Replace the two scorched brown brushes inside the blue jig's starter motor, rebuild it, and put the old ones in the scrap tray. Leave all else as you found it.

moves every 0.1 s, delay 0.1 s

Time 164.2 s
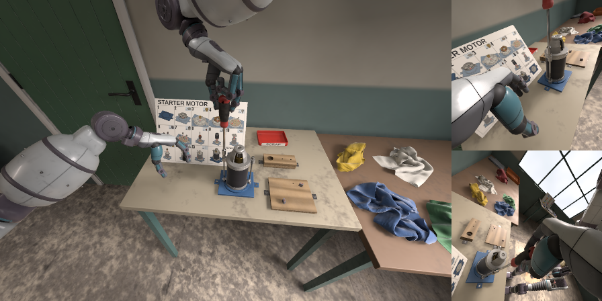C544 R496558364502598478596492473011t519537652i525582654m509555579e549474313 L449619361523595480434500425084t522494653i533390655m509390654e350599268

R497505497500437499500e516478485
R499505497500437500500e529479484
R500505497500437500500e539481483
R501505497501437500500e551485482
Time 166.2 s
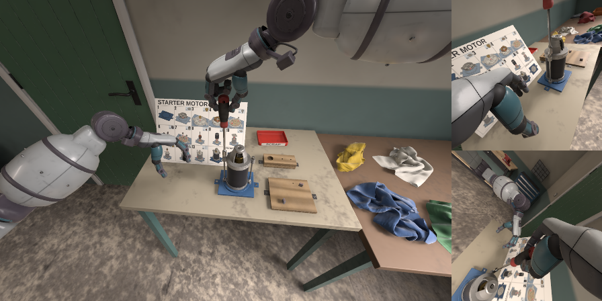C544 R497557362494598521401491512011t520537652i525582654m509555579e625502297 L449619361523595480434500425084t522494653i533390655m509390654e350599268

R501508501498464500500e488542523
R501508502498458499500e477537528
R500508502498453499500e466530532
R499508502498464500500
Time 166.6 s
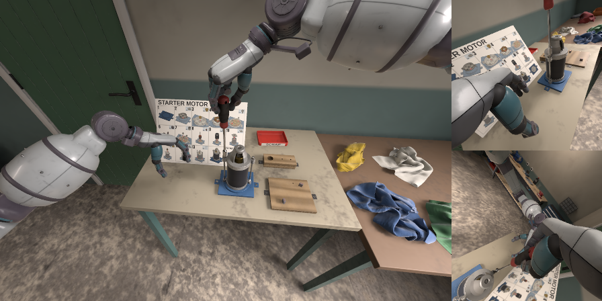C544 R497557362484598515409491459011t519537652i525582654m509555579e621517306 L449619361523595480434500425084t522494653i533390655m509390654e350599268

R498508501499482499500
hold
R501508500499499499500
R501508501
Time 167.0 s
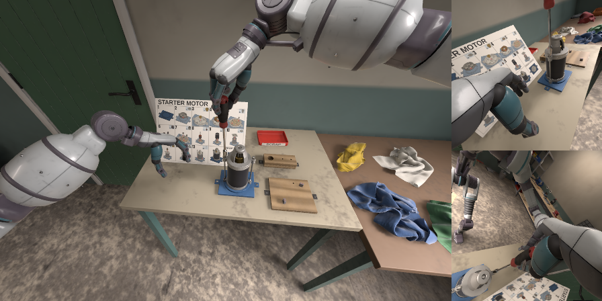C543 R497557361481598510422491439011t519537652i525582654m509555579e614522312 L449619361524595480434500425084t522494653i533390655m509390654e350599268

hold
hold
hold
R500500501
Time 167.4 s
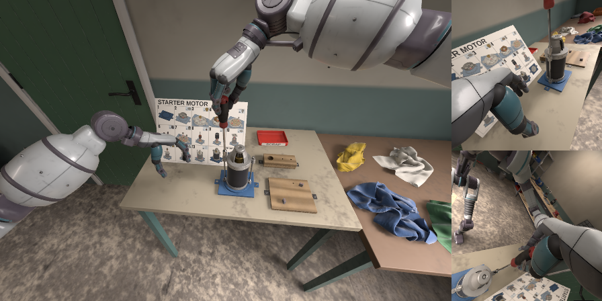C544 R497557361481598510422491439011t518537652i525582654m509555579e614522312 L449619361524595480434500425084t522494653i533390655m509390654e350599268

R500493501
R500493501
hold
R500499499
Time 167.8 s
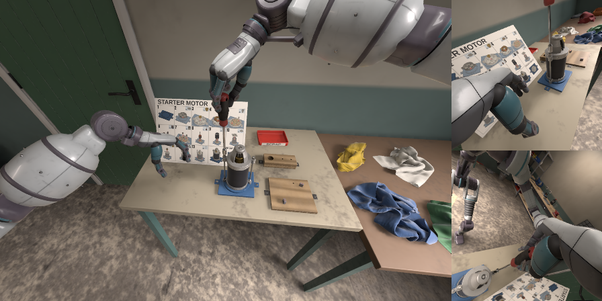C544 R497555361482598509422491439011t519537652i525582654m509555579e613521312 L449619361524595480434500425084t522494653i533390655m509390654e350598267

hold
hold
hold
hold
R500498500500505500500
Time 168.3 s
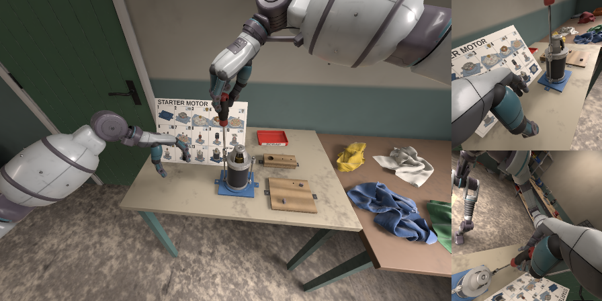C544 R497555361482598509422491439011t519537652i525582654m509555579e613521312 L449619361524595480434500425084t522494653i533390655m509390654e350598267

R500496500500511500500e511491491
R500492499501521500500e517483485
R500489498501529500500e522477479
R501485498501537500500e525470474
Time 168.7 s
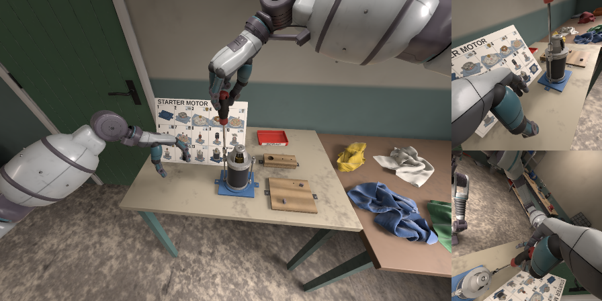C544 R497553361484598512413491451011t519537652i525582654m509555579e617518309 L449619361524595480434500425084t522494653i533390655m509390654e350598267

R502485498500542501500e523460470 Le502503501
R502485499501542501500e517455469
R503486499501539501500e510450469
R503486499501536501500e501446471
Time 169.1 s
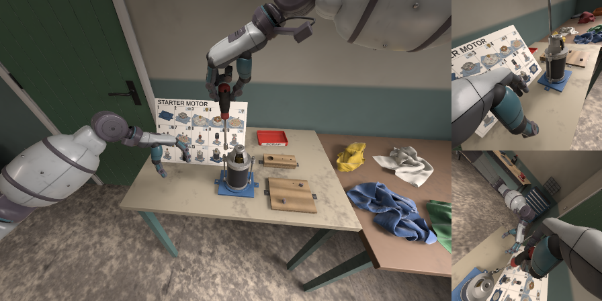C544 R498548361493598518400492504011t519537652i525582654m509555579e625503298 L449619361524595480434500425084t522494653i533390655m509390654e350599267

R505489499501536501500t506541482
R506490500501536500500
R508491500501536500500e486459482
R509493500501537500500e488479495
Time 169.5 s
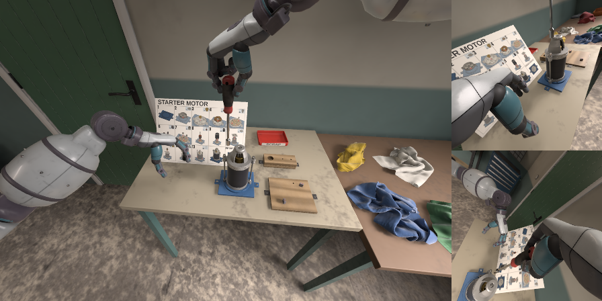C544 R500544361502598519415491552011t518537652i525582655m509555579e623482288 L449619361524595480434500425084t522494653i533390655m509390654e351599267

R511495500501539499500e490498508
R513495501501543499500e484500515
R514497502501547499500e476499520
R514497501501549499500e467490519
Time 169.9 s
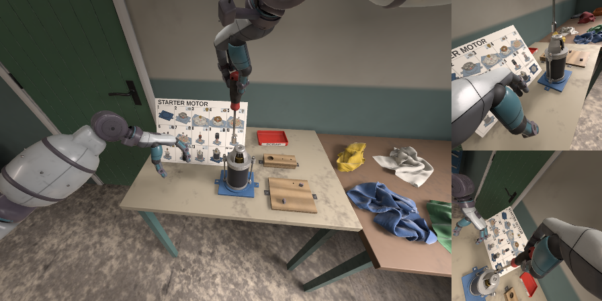C544 R505542361512598514462492592011t518537652i525582655m509555579e616477290 L449619361523595480434500425084t522494653i533390655m509390654e350599267

R514498500501549499500e459482517
R515498500501549498500e454475513
R516499501500550498500e453478513
R517503501500550498500e453482513
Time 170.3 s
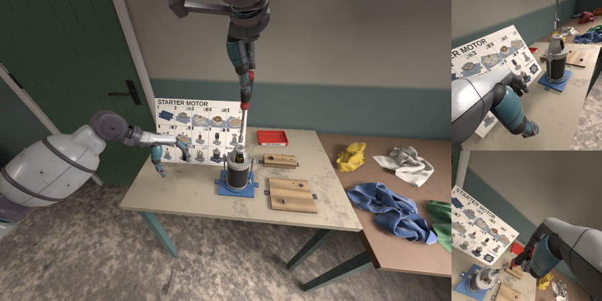C544 R511541361518598505520492598011t518537652i525582655m509555579e605472295 L449619361524595480434500425084t522494653i533390655m509390654e351599268

R517504502500549498500e454484511
R516505502500549498500e458490512
R514508501499550498500e463499515
R512511500499550498500e461495511
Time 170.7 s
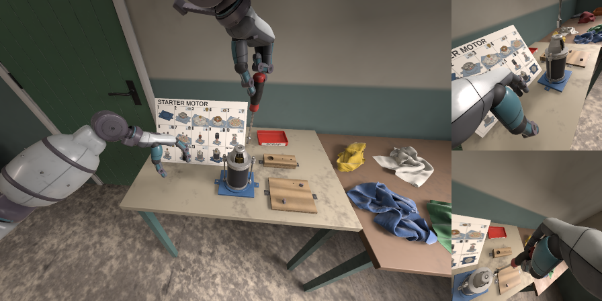C544 R518543361516598492578492562011t518537652i525582655m509555579e589467299 L449619361523595480434500425084t522494653i533390655m509390654e351599267

R511513501499549498500e464496509
R508513501500549499500e473504512
R506516500499549499500e483514516
R505515500499544499500e490516515
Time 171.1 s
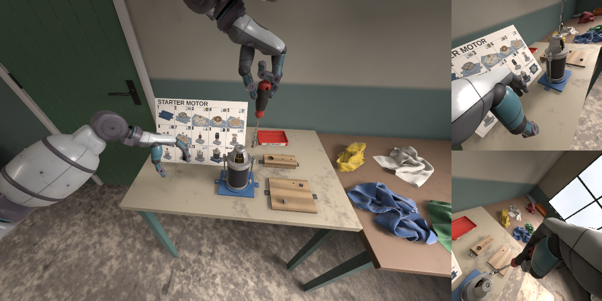C544 R522548361505598482599493490011t518537652i525582655m509555579e575468305 L449619361524595480434500425084t522494653i533390655m509390654e351599268

R504514501499538500500e495514512
R502510500499528500500
R500505499499519500500
R499503499499510500500
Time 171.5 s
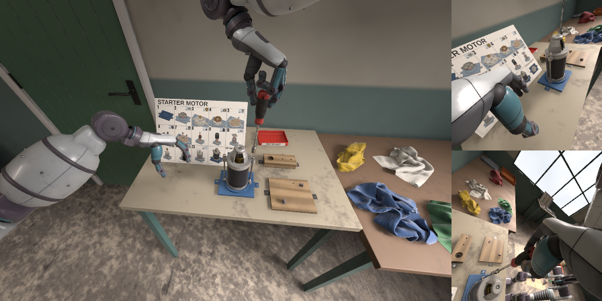C544 R523553361497598481584492447011t518537652i525582655m509555579e574472308 L449619361523595480434500425084t522494653i533390655m509390654e350599267

R500501500
hold
hold
hold
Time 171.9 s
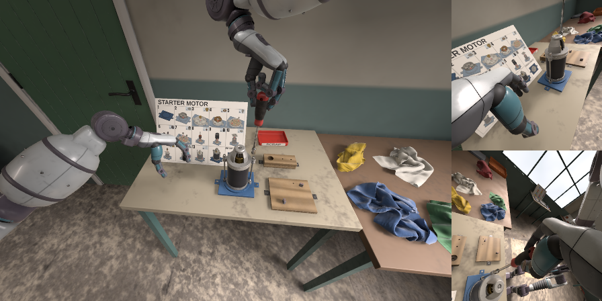C544 R523554361495598480579492440011t518537652i525582655m509555579e574473309 L449619361524595480434500425084t522494653i533390655m509390654e351599267

R500507501499500500500
R500513502497500500500
R501515503
R500511502499496500500
R499506500501476500500
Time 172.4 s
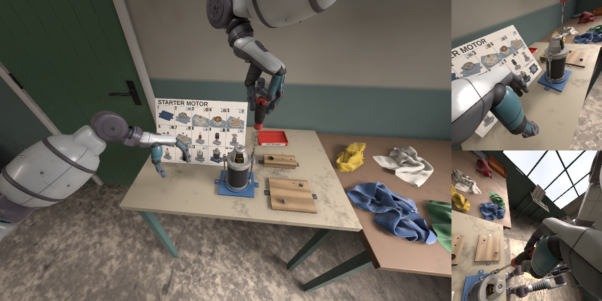C544 R523558361495597477579490440011t518537652i525582654m509555579e574476311 L449619361524595480434500425084t522494653i533390655m509390654e351599267

R498506498501454500500e499491494
R497506498500441500500e505486489
R497505499500438500500e515484485
R498505499501438500500e527485481
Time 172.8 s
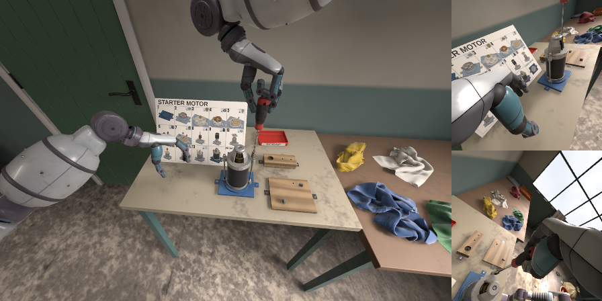C544 R523558361507597478599490488010t516538652i525582654m509555579e574472309 L449619361524595480434500425084t522494653i533390655m509390654e351599268

R500505498501438500500e539489478
R501505496501438501500e550494475
R501505496500439501500e561501473
R501505496500439501500e569510470
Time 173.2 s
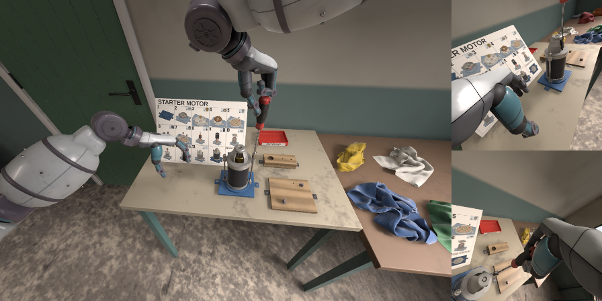C544 R523558361521597492574490567010t515538651i525582655m509555579e588467300 L449619361524595480434501425084t522494653i533390655m509390654e351599268

R502505496500439501500e576521467
R503505496500441501500t512539483e577530466
R504505497500444502500e572537466
R503505498500451502500e560537470
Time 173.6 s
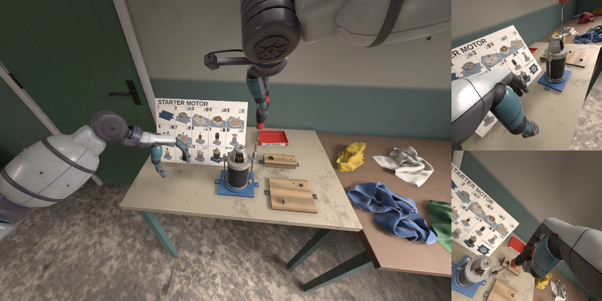C544 R523558360520597512490490599010t516538652i525582654m509555579e622476284 L449619361524595480434501424084t522494653i533390655m509390654e351599268

R503505499500458502500e545533476
R502506499499463501500e535528481
R502506500499465501500e527525486
R502506500499467501500e521525491
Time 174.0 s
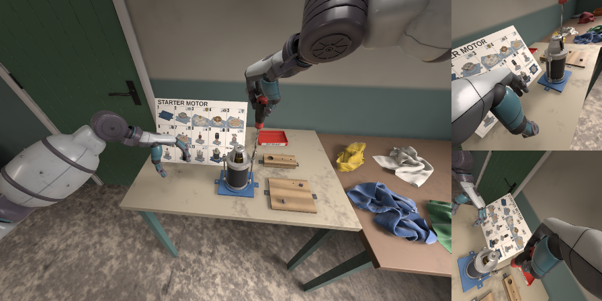C544 R523557359509598520437490577010t516537652i525582654m509555579e636487276 L449619361524595480434501424084t522494653i533390655m509390654e351599268

R503506501499469501500e519532498
R503506501499470501500e518544505
R503506501499469501500
R502506501499468501500
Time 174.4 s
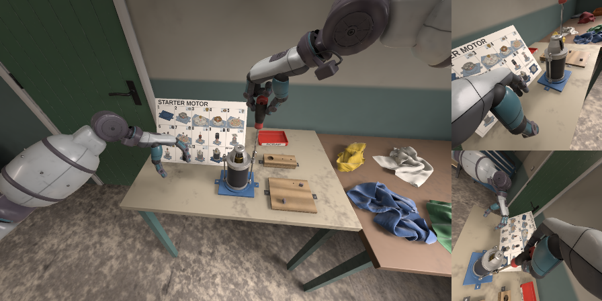C544 R523557359501598522413490548011t517537652i525582654m509555579e642497276 L449619361524595480434501424084t522494653i533390655m509390654e351599268

R501506501498467500500
R501506501498467500500e495529520
R501507501499464500500e489527525
R502506501499458499500e481525532
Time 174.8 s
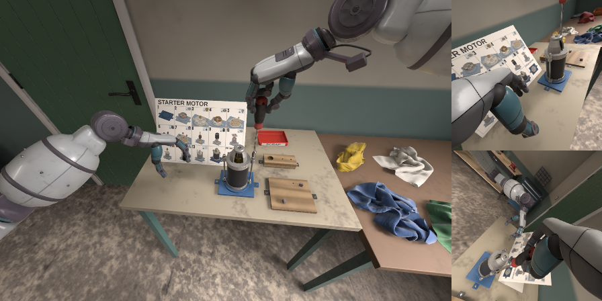C544 R524557359489598519401489500011t517537652i525582654m509555579e642513284 L449619361523595480434500425084t522494653i533390655m509390654e351599268

R502506501498454499500e474525538
R500506502498467500500e478516529
R499505502e488504514
R500499501
